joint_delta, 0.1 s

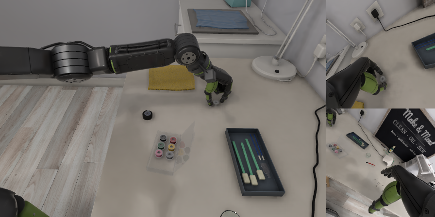R joints 111 30 -79 123 -100 100 -90, 398 -56 215, 0 0 -100, 100 0 0, 96, tips 15 -12 123, 21 106 124, 4 106 125, -13 107 122, -28 104 102. L joints 71 30 -39 36 36 -58 17, 719 427 19, 7 1 -100, -94 -33 -7, 13, tips 15 -27 125, 15 -67 126, 6 -43 72, -10 -40 64, -21 -39 58. Torso joints 251. Camera 544 -120 465, 0 75 -66, 100 1 2

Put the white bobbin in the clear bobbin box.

L499500500500500502500498t500499500i499501500m500500502r500500502l500500502
